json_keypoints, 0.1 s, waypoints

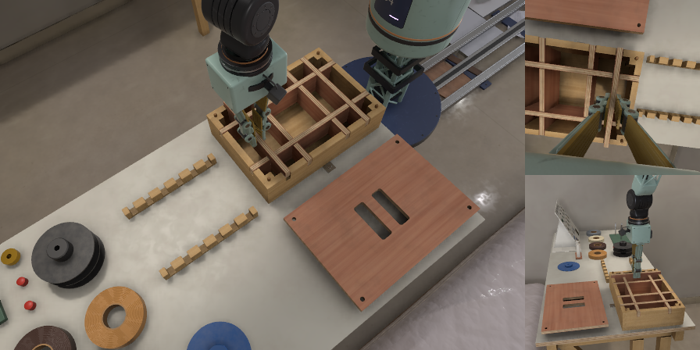R 752 176 915, 0 0 -100, 100 0 0, 11. Camera 997 595 1659, -24 -39 -89, -81 59 -4
{"arm": {"points": [752.1, 175.8, 1035.0, 736.4, 175.8, 915.1, 767.2, 175.9, 915.0]}}

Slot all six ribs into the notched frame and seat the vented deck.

{"arm": {"points": [751.9, 175.8, 1030.0, 741.7, 175.9, 910.0, 761.8, 175.8, 910.0]}}
